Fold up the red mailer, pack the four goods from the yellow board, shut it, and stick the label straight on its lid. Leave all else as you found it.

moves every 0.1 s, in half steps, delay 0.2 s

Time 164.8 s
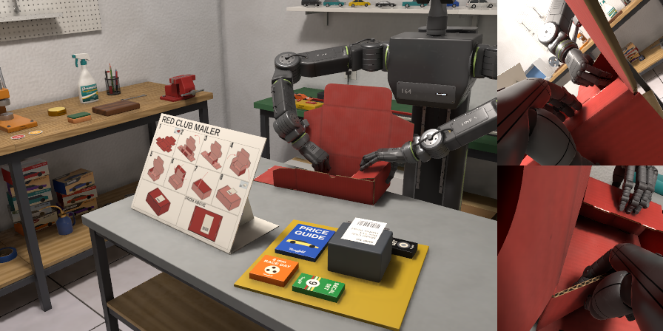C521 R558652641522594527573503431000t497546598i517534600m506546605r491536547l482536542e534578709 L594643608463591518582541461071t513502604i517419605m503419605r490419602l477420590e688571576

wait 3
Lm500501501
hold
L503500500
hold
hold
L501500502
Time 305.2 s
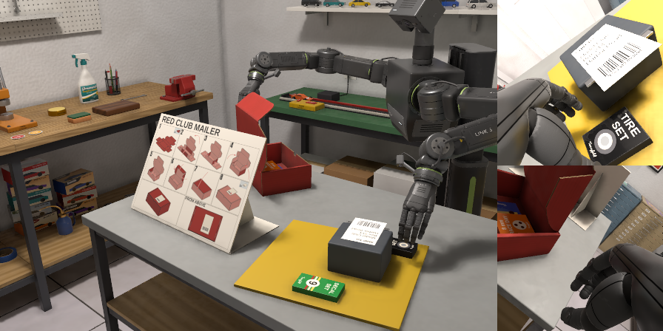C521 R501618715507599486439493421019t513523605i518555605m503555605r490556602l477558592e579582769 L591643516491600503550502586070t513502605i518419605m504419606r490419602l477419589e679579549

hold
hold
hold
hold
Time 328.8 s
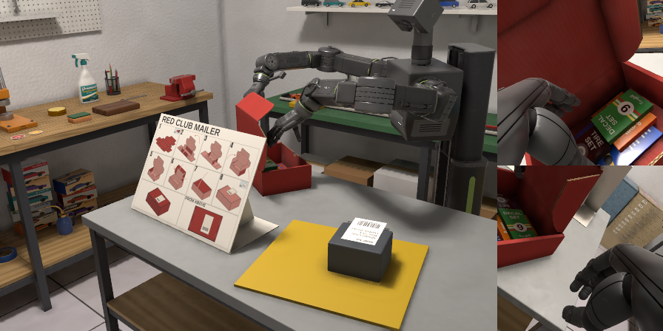C521 R507619708507599489431497427016t513525604i518554605m503554606r490554602l477556592e582580771 L528624638495596527599500515081t512511603i518412604m503410605r490410602l477415587e583572560

R575528361513540497500 L524498337543502504500
R566530356513540497500 L507502340546500506500
R559534362512538499500 L480506353553500506500
R552540374512536499500 L445510374559500507500
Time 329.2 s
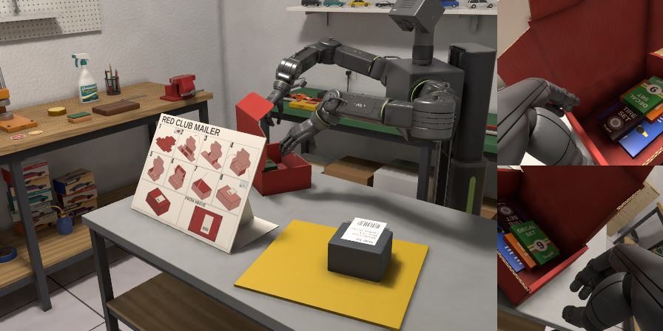C521 R522623686506600496416503446016t513525604i518554605m503554606r490554602l477556592e578571765 L536622613495589546599500512081t512511603i518412604m503410605r490410602l477415587e613582539

R542552403509528500500 L419514408558500509500
R528566440504518500500e464516421 L408514447551496510500
R514582473e474534453 L421512496537496507500
R508594493e480548474 L444508541
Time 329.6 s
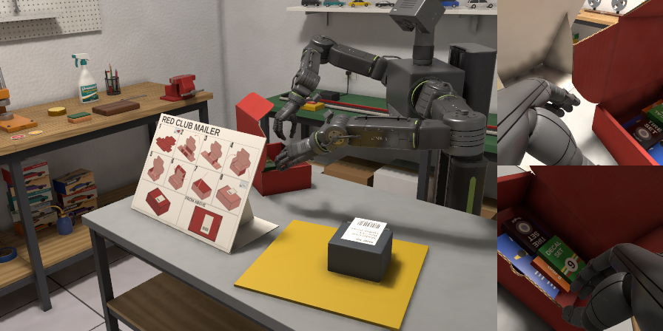C521 R531630664507600502407507464016t513525604i518554605m503554606r490554602l477556592e567567745 L529623591493569572599499510081t512511603i518412604m503410605r490410602l477415587e625589536

R506596501e482556482 L468504558
R504590502e486554488 L486500546
R504574502
R502556501
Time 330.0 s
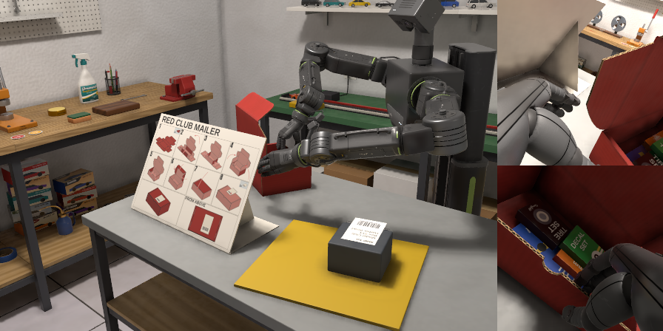C521 R532643661507600502406507468016t513525604i518554605m503554606r490554602l477556592e563574739 L518625592490556582599500512081t512511603i518412604m503410605r490410602l477415587e615588538

R502534501
R503518504
R504514504
L501500503
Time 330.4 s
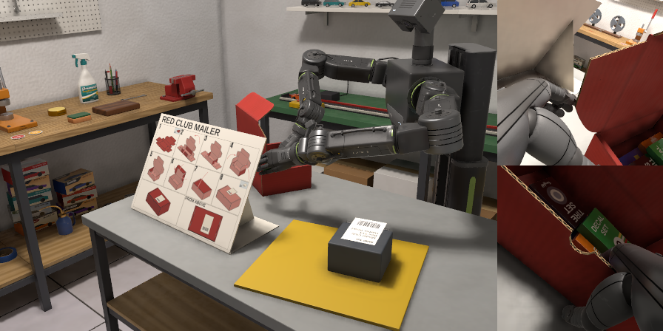C521 R532655660507600502406507468015t513525604i518553605m503553605r490554602l477556592e562580737 L516625596490556582599500512081t512511603i518412604m503410605r490410602l477415587e614588539

Ri500501501
Rm500502501
Ri499502502m500503501
hold
L500498504
Ri500503501m500503501
L499498506
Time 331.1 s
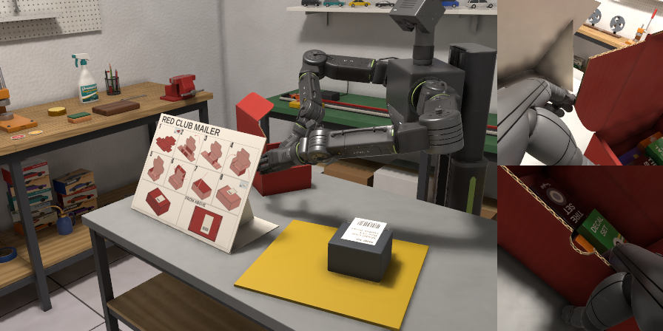C521 R532655660505600501406505468014t513525604i517552605m503553605r490554602l477556592e562581737 L517625596490556582599500512081t512511603i518412604m503410605r490410602l477415587e614588539

Ri500504501
hold
hold
L522498509498500499500
Ri501504502m500503502 L543498517495502497500
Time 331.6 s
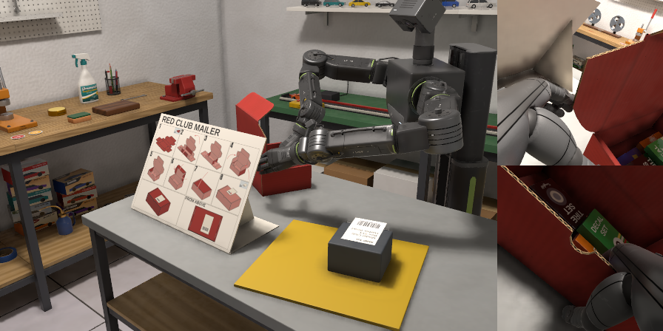C521 R532655660505600501406505468015t513525604i517552605m503554605r490554602l477556592e562581738 L517625596490556582599500512081t512511603i518412604m503410605r490410602l477415587e613588539

Ri501505502e499506497 L561496526488502494500e537486489
L562494533479502492500
L557492542473500491500
L548492551467498490500
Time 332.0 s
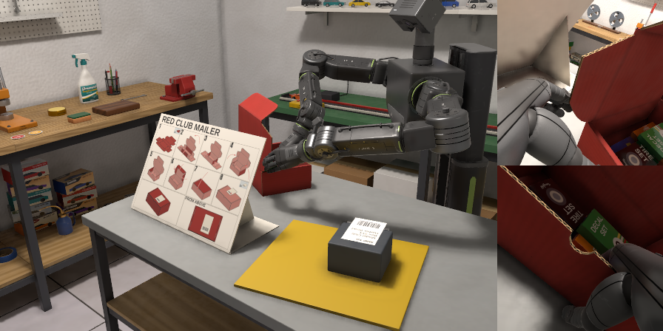C521 R532654660505600501406505468015t513525604i518552605m504553605r490554602l477556592e562580738 L522625598491558581599499512081t512511603i518411604m503410605r490410602l477415587e617588538

Ri501507501 L536494563460494491500
L520494571454488494500i502503501
L502494575449482499500i502504502
Ri500508502 L489494575453480501500i503504502
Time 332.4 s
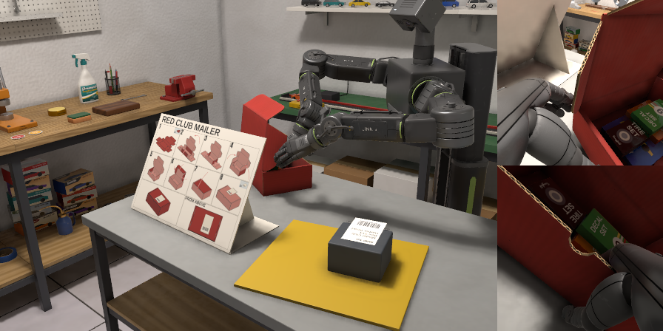C521 R532655660505600501406506468014t513525604i518552605m504553605r490554602l477556592e562580738 L531624606494574567599495515081t512511603i516408603m503410605r490410602l477415587e619585537

Rm499504502 L475496572461476503500
L466500568470472503500i503503501
Ri501508502 L456502561476470503500i504502501
L447502552480470503500
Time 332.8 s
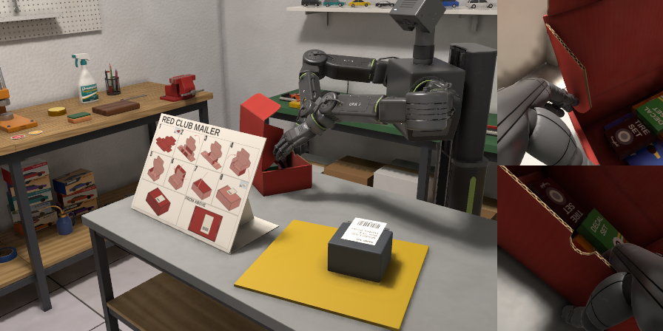C521 R533655660505600501406506468015t513525604i517552605m504553605r490554602l477556592e562580737 L530624616488588546596500526081t512511603i516411604m503410605r490410602l477415587e605576543

Ri501508502 L441502542481470502500
Ri501509502 L438504534481472502500i502498499e423466582
L444504523484476501500i502497499
L453502514488482501500i501496499
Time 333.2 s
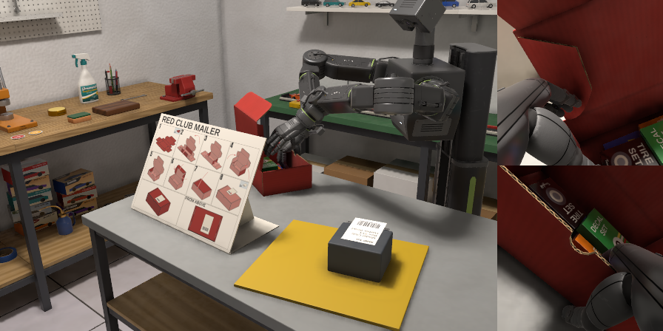C521 R533655660505600501406506468015t513525604i518552605m503553605r490554602l477556592e562580737 L520625624478593530589507545081t512511603i518414605m503410605r490410602l477414587e589570555

Rm500504502 L470500507493488501500i501494498
Ri501509502 Li501494498
Li501494498
Ri501510502 Li501493497
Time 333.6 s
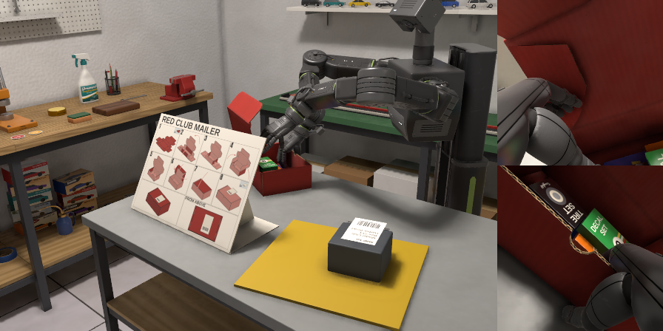C521 R533655660505600501406505468015t513525604i518553605m503554605r490554602l477556592e562581737 L513625626475594521584510553081t512511603i518414605m503411605r490410602l477414587e580566565

hold
Ri500510502m499504502 L502500501500502500500i500493497
L521500497504508500500i500492497
L545500496510516498500
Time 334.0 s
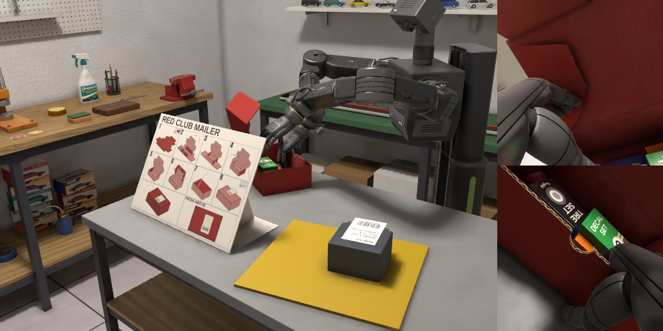C521 R533655660505600501406505468016t513525604i518553605m504554605r490554602l477556592e562581737 L513625626475594521584511554081t512511603i518413605m503411605r490410602l477414587e580566566

L563500491514524498500i500493497
L569498488516528499500
L571498484517530497500i500498499
Rm500503502 L571498484517530497500i500499499
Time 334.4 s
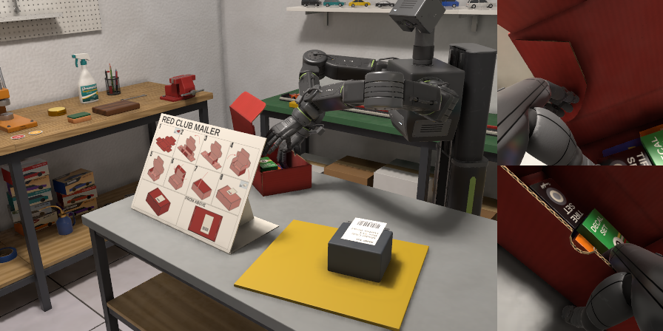C521 R533654660505600501406506467016t513525604i517553605m503554605r490554602l477556592e562581737 L520625626477593528588508546081t512511603i518407603m503411605r490410602l477414587e584568560

L571498489515528496500i500499500
L569498492515524496500i500499500
L549498496i500501500
L528498498505508498500i500503501
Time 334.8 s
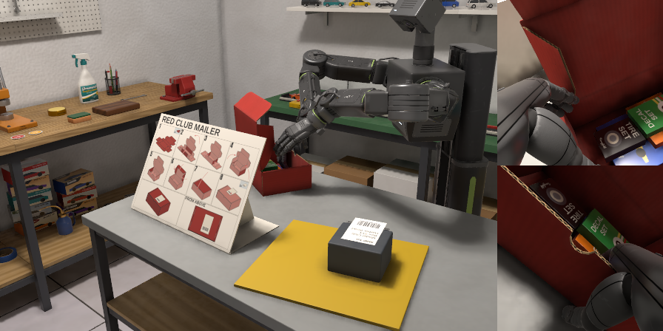C521 R533654660505600501406506467016t513525604i518553605m503554605r490554602l477556592e562581738 L532624623484590540595503532081t512511603i518408603m503411605r490410602l477413586e596573549

Ri501511502 L508500502
hold
hold
hold
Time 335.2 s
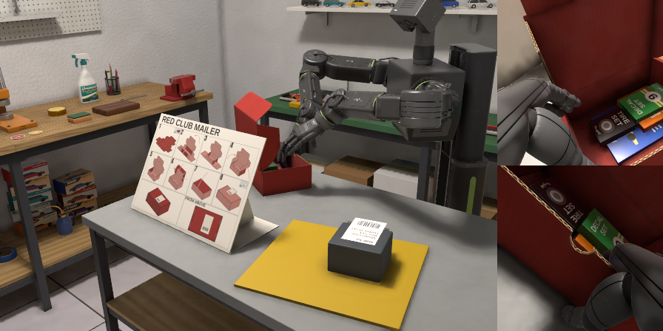C521 R533654660505600501406506468016t513525604i518553605m503554605r490554602l477556592e562581738 L537624623486589543596502527081t512510603i518413605m503411605r490410602l476413586e602576545

hold
L500500500
L498502499
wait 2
L500500500
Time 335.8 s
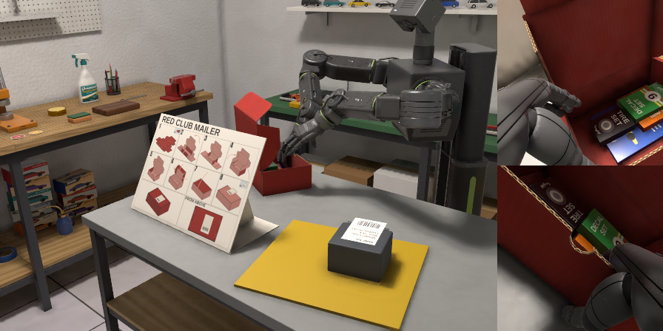C521 R533654660505600501406506467016t513525604i518553605m503554605r490554602l477556592e562581737 L537624623487589543596501527081t512510603i518413605m503411605r490410602l476413586e602576545

hold
Rm500502501
hold
R501496503t500494500i500518501m500509501r500506500l500505500 L508500488494514504500t500496501i500504500m500505500r500505500l500504502
R501460503t500488500i500525499m500516500r500510500l500511500 L523502467485538512500i500504500
R501420503t500484500i500533497m500521500r500513500l500515500e512444508 L539502446475562519500m500505500l500504502
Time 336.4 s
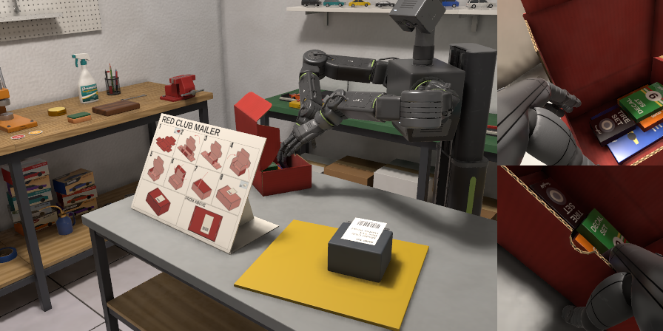C521 R533654660505600501406506468016t513525604i518553605m503554605r490554602l477556592e562581737 L537624623487589543596501527081t512510603i518413605m503411605r490410602l476413586e602576545

R502384501t500482500i500519497m501523498r500516500l500517499 L547502434469574525500t500495501i500499499m500505500r499504500
R505368498498500499500t500482500i500509499m500516499r500519500l499515497 L545502438470578528500t500495500i500497498r500504500
R505362494490498497500t500482499i500504501m500513500r500517500l499514495 L534506446474578529500i500496498r500503500
R505360491481496493500t500485499m500509501r500513500l500510495 L514510458480580530500t500491501i500498499m500502500
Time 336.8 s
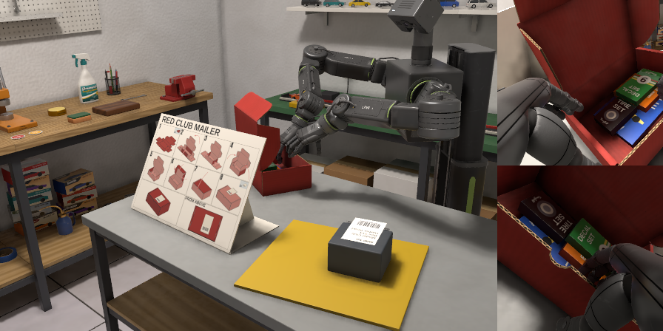C521 R532645661507600502406507468057t512510605i518583603m504575605r490568602l477572592e563574739 L541625615490593536599511498075t513506604i517421607m503417605r490416602l477420590e615581539

R503360486473492491500r500508500l500507496e528458534 L497512471485580530500t499500500i500494498m500501500
R505358480467490490500i500502500m500502500r500506499e526466533 L479514483492582534500t500501500i500496498
R507358477462490490500e523474530 L465514494496582534500
R505360476461490489500i500501500e517484524 L454520502501578534500
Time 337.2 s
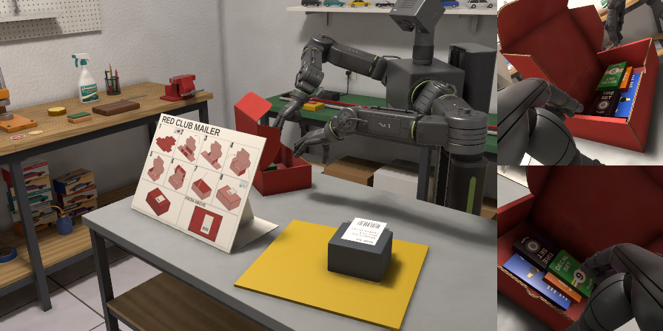C521 R533621659509599493406506465080t512490603i518588604m504589606r490587603l477585587e568565744 L545627607489595529585524452065t512498605i517421607m503420605r490419602l477420590e627588536

R502362474461490489500e512490517 L452526507504570531500i501497498
R491372473462490490500e504494502 L462536510505554525500t500501500i501497498
R475386469468492493500 L479548507505534516500t500496500i500494498m500501500
R450412466477494493500 L493552505t501485501i499500500m500504500
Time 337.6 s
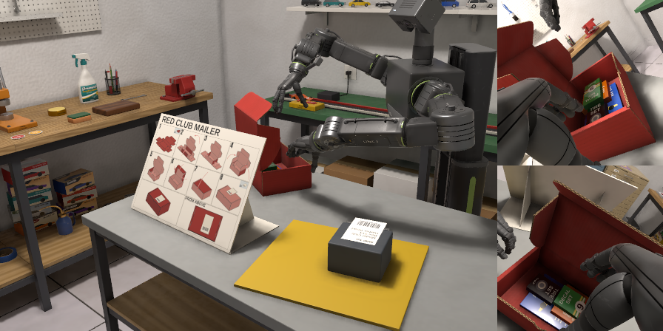C521 R534597653516595473409504459080t512489603i518589604m504590605r490590602l477586587e571560748 L538630606486593534549536421069t512501605i517420607m503420605r490419602l477420590e618586538

R424442459486496493500 L499546502t501475500i500506501m500506500
R402478455493498492500 L502536501499500502500t500505499i501498498m500498500
R390512451499500488500 L502530501i501495498
R396540452502502487500 L504524502
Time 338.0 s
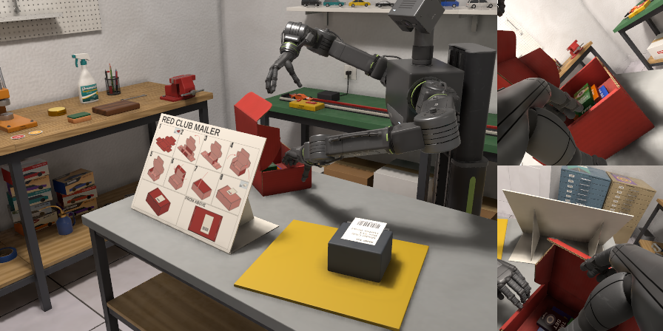C521 R527581647522589460411502455080t512489603i518589604m504590605r490590602l477587586e569560742 L535638607485591538534541416053t513489606i517422607m503423605r490419602l477419590e612588539

R409560458504502488500 L502522505i500500499
R432572470504502493500e482536424 Li500503500
R458576485 Lt500501500m500501502
R479564496 Li500505500m500501503
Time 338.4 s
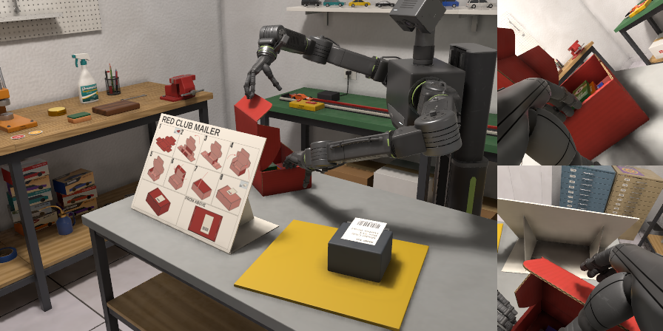C521 R510584639529587460412508454080t512489603i518589604m504590605r490590602l477587586e563566725 L535641606483590539534543416071t513501604i518416605m503418603r490419602l477419590e612589539

R493540501500502500500 Li500505501
Li500505501m500500504
hold
hold
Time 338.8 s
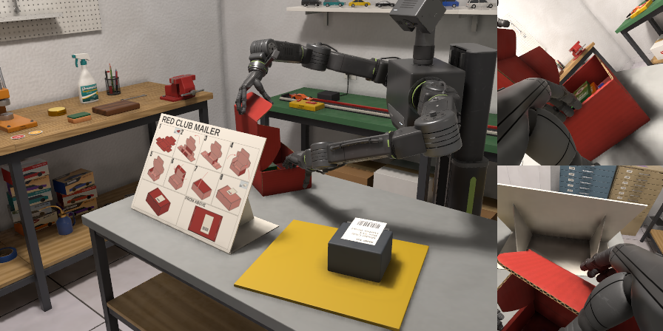C521 R505594637530587461412510454080t512489603i518589604m504590605r490590602l477587586e561571720 L535641606483590540534544417071t513502604i518418604m504419603r490419602l477419590e612589539

Li500504501
hold
Lm499504502
R500500504 Li500506501m499505502
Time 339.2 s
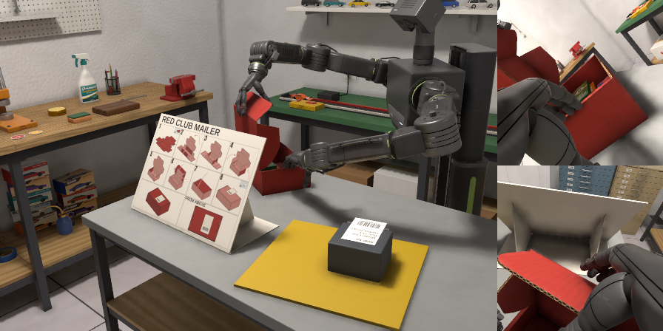C521 R505595637530587461411510455080t512489603i518589604m504590605r490590602l477587586e561571720 L535641606483590540534544417073t513502604i518418605m504416605r490419602l477419590e612590539

R499498506 Lm499506502
hold
Li500506501m499507502
Li500506501
Lm499508502
Li500506501
L500514504i501507501m500509502
